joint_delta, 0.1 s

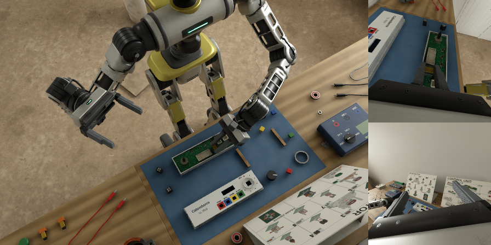R joints 6 48 59 130 -81 78 -16, 353 -365 1265, 88 48 -7, 48 -86 17, 110. L joints 41 16 -60 95 -108 58 -37, 396 -114 893, -2 -78 -62, -100 4 -1, 22. Torso joints 436. Base. Camera 767 -363 1958, -43 17 -89, 51 86 -9

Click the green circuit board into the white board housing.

R500500496495498498497500 L489495492474499486475478 B500500500
